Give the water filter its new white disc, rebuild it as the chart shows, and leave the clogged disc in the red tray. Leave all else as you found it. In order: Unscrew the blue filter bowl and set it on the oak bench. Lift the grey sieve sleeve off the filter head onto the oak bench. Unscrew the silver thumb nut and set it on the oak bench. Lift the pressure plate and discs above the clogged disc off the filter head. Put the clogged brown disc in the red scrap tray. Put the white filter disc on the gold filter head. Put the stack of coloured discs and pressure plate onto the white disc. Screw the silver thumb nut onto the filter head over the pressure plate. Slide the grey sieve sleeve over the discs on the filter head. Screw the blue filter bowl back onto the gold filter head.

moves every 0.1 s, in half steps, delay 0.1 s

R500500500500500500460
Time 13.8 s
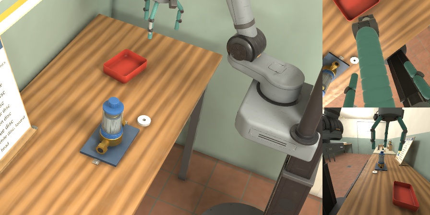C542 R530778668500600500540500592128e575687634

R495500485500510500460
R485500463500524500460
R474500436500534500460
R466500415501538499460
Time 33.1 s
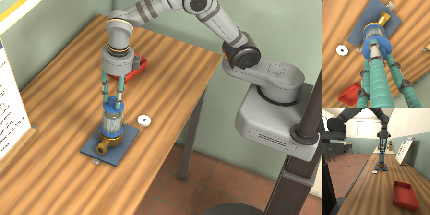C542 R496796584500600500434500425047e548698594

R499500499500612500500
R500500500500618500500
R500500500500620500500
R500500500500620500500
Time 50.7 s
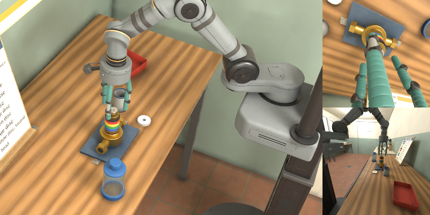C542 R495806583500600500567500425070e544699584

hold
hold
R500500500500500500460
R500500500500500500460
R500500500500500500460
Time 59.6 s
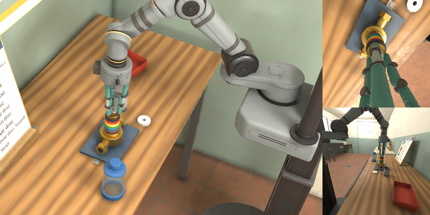C542 R495807584500600500545500589027e544700589

R500500500500380500500
R501500501500380500500
R501500501500380500500
R501500501500382500500
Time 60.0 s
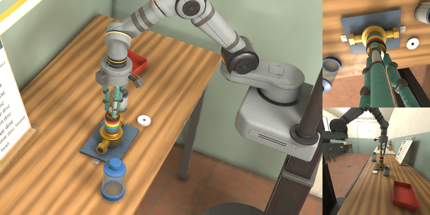C542 R495807583500600500468500595027e544700590

R501500501500380500500
R501500501500380500500
R501500501500378500500
R500500503500378500500
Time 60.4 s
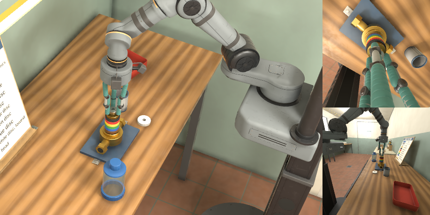C542 R495807583500600500406500535027e544701592

R500500503500380500500
R500500503500382500500
R500500503500380500500
R500500503500388500500
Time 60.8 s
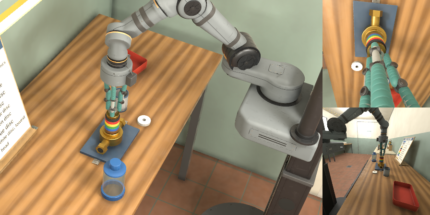C542 R495807583500600500415500448027e545702593

R499500501500430500500
R499500501500474500500
hold
hold
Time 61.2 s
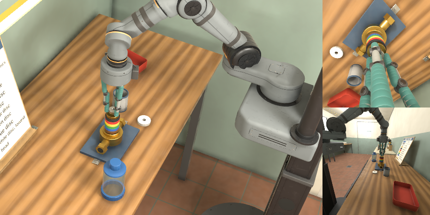C542 R495807583500600500453500412027e545702594

R499500501500504500512
R499500501500514500500
R499500501500552500500
R500500500500592500500
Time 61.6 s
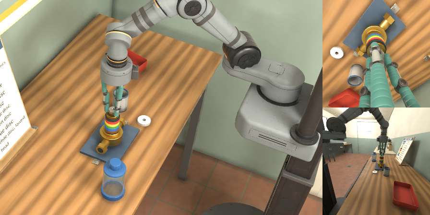C542 R495807584500600500450500414031e545702594

R501500499500612500500
R501500499500616500500
R500500500500618500500
R500500500500620500500
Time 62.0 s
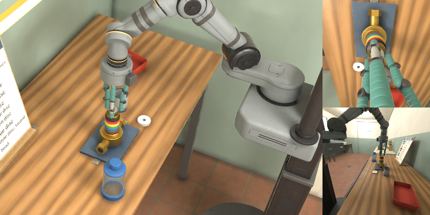C542 R495807584500600500404500473040e545701593

R500500500501620499500
R499500499501620499500
R499500499500620500500
R500500500500620500500
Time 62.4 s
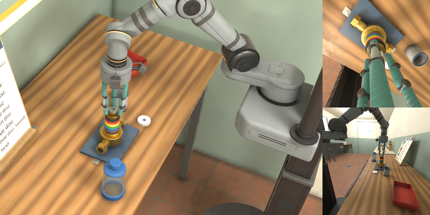C542 R495807583500600500426500567040e544701591

R501498501500620500500
R500500500500620500500
R500500500500620500500
R500500500500620500500
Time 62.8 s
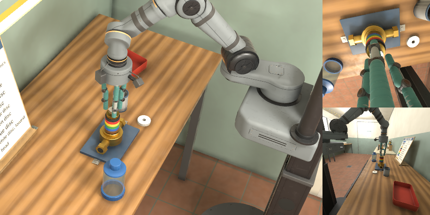C542 R495807584500600500495500600040e544700590

R500500500500620500500
R501500499500620500500
R501500499501620499500
R500500500501618499500
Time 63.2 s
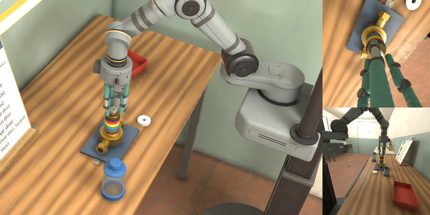C542 R495807584500600499575501566040e544699589

R497500500501620501500
R500500500501620501500
R500500500500618500500
R500500500501618499500
